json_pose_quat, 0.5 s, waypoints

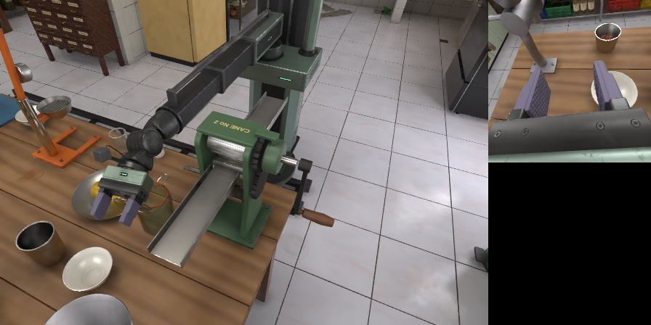R 1050 37 228, 93 17 -32, 18 -98 0, 56. Base. Camera 1282 439 755, -66 -29 -70, -41 91 2
{"arm": {"position": [1.050, 0.037, 0.228], "rotation": [0.052, -0.810, -0.075, -0.580], "gripper": 0.056}, "base": [0.000, 0.000, 0.000]}

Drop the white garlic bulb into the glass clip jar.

{"arm": {"position": [1.025, 0.033, 0.237], "rotation": [0.055, -0.795, -0.072, -0.600], "gripper": 0.059}}
